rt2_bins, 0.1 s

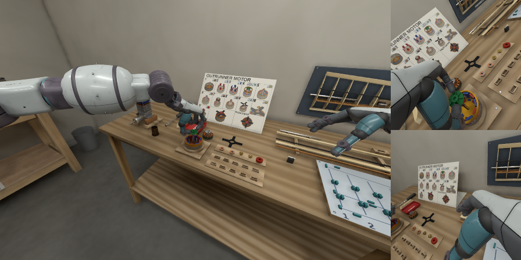R 773 -146 177, -18 65 -74, 97 26 -1, 119, tips 21 -14 152, 30 130 154, 6 130 155. L 717 306 88, 1 -1 -100, -94 35 -2, 18, tips 24 -31 134, 26 -84 135, 9 -55 81. Base. Head 29 32. Camera 253 43 436, 74 40 -54, 48 -88 0

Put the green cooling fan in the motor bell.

0 128 128 128 128 128 128 0 128 128 128 128 128 128 128 128 128 127 128 127 128 128 128 249 128 128 128 128 128 128 128 128 128 128 128 128 128 128
